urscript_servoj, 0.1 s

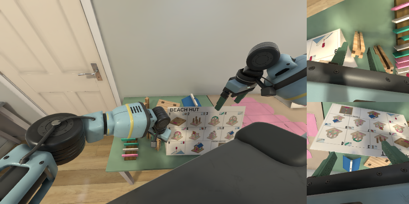R joints 11 80 27 122 92 -112 30, 324 -468 333, 1 -1 -100, 1 100 -1, 110. L joints 100 -16 -110 71 88 -71 36, 384 -158 108, 0 0 -100, 80 60 0, 48. Torso joints 470. Base. Head -22 43. Camera 147 -32 655, 67 -28 -69, -38 -92 0
servoj([0.1914, 1.4006, 0.4753, 2.1346, 1.6023, -1.9524, 0.5242]) # right
rq_move(0) # right
servoj([1.7457, -0.2816, -1.9146, 1.2396, 1.5360, -1.2384, 0.6282]) # left
rq_move(144) # left
set_torso([0.470])
set_base([0.000, 0.000, 0.0000])
set_head([-0.3906, 0.7563])

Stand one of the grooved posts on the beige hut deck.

servoj([1.7247, -0.2867, -1.9259, 1.2225, 1.5222, -1.2270, 0.6232]) # left
